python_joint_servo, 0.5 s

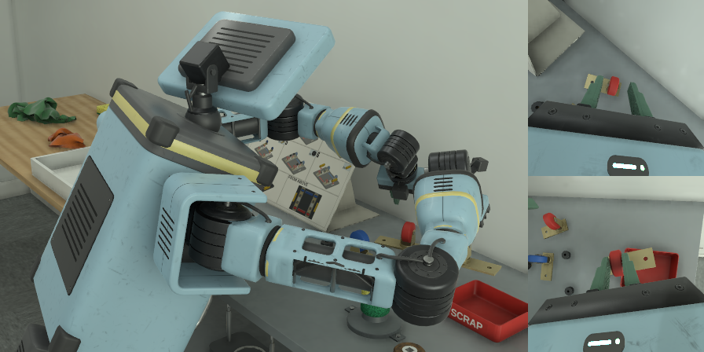R joints 107 45 -66 102 -106 76 21, 610 -182 159, 47 30 -83, 55 -84 0, 22. L joints 124 5 -98 72 -118 98 108, 644 75 128, 46 43 -78, 68 -73 0, 45. Torso joints 397. Base. Camera -304 -1337 809, 36 87 -35, 93 -38 0
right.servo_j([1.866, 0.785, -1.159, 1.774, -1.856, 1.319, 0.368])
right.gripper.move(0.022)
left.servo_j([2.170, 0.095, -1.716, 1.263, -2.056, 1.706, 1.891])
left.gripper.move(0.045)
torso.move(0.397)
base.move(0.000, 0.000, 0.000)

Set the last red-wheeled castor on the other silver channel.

right.servo_j([1.867, 0.785, -1.158, 1.776, -1.856, 1.319, 0.368])
right.gripper.move(0.000)
left.servo_j([2.146, 0.118, -1.731, 1.298, -2.083, 1.663, 1.880])
